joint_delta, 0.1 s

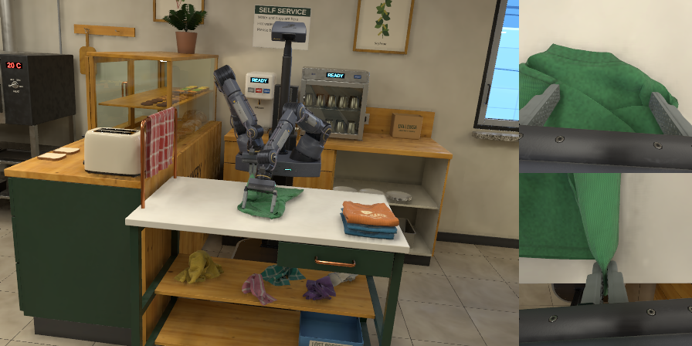R joints -4 37 17 127 -55 37 63, 338 -107 828, 0 0 -100, 10 -100 0, 5. L joints -29 78 -23 54 -11 27 26, 711 -30 800, 51 -6 -86, -11 -99 0, 110. Torso joints 492. Base. Camera 2509 166 1452, -96 -11 -27, -13 99 6

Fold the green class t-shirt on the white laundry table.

R478499507499516507528502 L501503500498500501500500 B500500500
